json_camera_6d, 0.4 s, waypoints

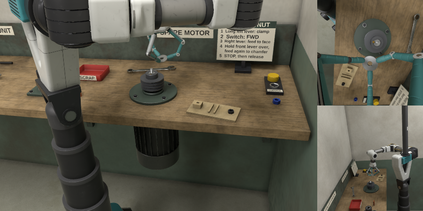R 15 -156 1150, 10 78 61, 48 -58 66, 34, tips 0 -23 165, 20 13 165, -21 12 166. Base. Camera 598, -6 -86 -51
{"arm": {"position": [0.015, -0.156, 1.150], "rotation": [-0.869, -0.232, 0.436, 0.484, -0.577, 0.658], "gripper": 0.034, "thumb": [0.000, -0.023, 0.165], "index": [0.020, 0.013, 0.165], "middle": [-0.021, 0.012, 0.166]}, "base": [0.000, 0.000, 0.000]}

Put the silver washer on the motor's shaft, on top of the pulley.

{"arm": {"position": [-0.028, -0.146, 1.190], "rotation": [-0.900, -0.194, 0.390, 0.435, -0.412, 0.801], "gripper": 0.020, "thumb": [0.000, -0.008, 0.158], "index": [-0.001, 0.005, 0.154], "middle": [-0.001, 0.001, 0.156]}, "base": [0.000, 0.000, 0.000]}
